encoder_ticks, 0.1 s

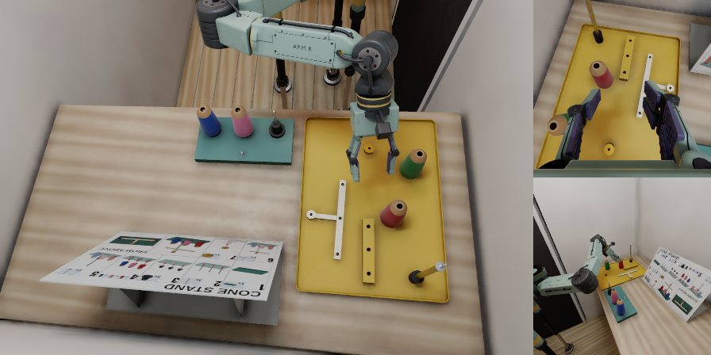R joints 58 104 -72 113 79 -82 -120, 790 3 157, 58 -2 -81, -3 -100 0, 64. Torso joints 618. Base. Camera 1083 -177 938, -37 -6 -93, 12 99 -11
2710,3228,1225,3338,2946,1110,686,64,618,0,0,2048

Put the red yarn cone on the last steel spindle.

2649,3219,1201,3290,2933,1135,646,64,618,0,0,2048
